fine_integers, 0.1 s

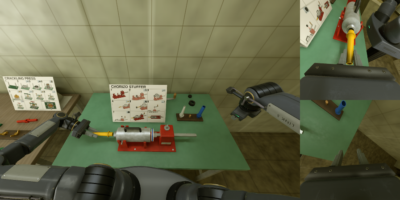R 435 -387 293, 33 -29 -90, 62 -65 44, 44. L 304 393 101, -4 -87 -49, -94 -13 31, 19. Base. Head 8 46. Camera 51 13 732, 69 10 -72, 15 -99 0
43502,-38672,29333,25205,10184,2814,4431,30435,39343,10079,17467,-12653,6947,1905,0,0,0,1472,8020

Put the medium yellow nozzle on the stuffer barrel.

43494,-38651,29346,25210,10184,2814,4431,30505,38804,9894,17388,-12669,7074,47,10,18,-2,1463,8020
